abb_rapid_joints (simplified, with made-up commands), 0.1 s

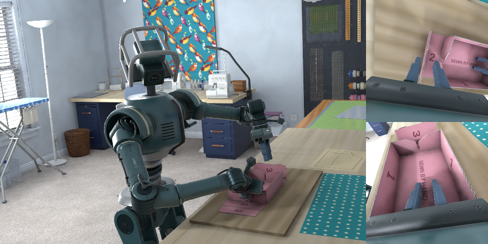R joints 48 41 -58 96 -73 55 -59, 465 -44 29, 1 85 -52, 100 0 2, 24. L joints 68 46 -61 117 -107 95 64, 451 161 96, 24 -13 -96, -1 -99 14, 28. Torso joints 484. Base. Camera 993 -1512 639, -47 86 -21, 88 47 -8
T_ROB_R: MoveAbsJ [48.4,41.5,-58.5,96.1,-72.9,54.9,-59.4], v10, fine, tool0;
T_ROB_R: g_MoveTo 24.0;
T_ROB_L: MoveAbsJ [68.2,46.0,-60.7,116.6,-107.5,95.2,63.7], v10, fine, tool0;
T_ROB_L: g_MoveTo 28.0;
Set_torso [484.1];
Set_base [0.0,0.0,0.0];

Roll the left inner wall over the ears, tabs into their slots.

T_ROB_R: MoveAbsJ [46.7,41.0,-58.6,94.6,-72.1,54.5,-61.0], v150, fine, tool0;
T_ROB_R: g_MoveTo 24.4;
T_ROB_L: MoveAbsJ [68.1,46.5,-60.9,116.1,-107.9,95.1,62.7], v80, fine, tool0;
Set_torso [483.1];
Set_base [0.0,-0.1,0.0];
